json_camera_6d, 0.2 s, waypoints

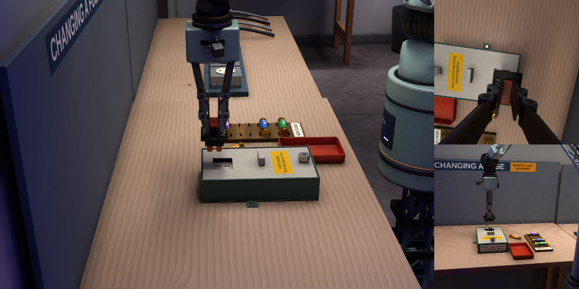R -7 -52 1472, 1 90 43, -100 2 -1, 17. Camera 756, -2 -90 -43
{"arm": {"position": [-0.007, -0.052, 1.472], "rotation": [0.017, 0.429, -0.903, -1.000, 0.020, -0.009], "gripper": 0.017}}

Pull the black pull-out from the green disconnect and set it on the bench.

{"arm": {"position": [-0.056, -0.054, 1.476], "rotation": [0.017, 0.430, -0.903, -1.000, 0.024, -0.007], "gripper": 0.000}}
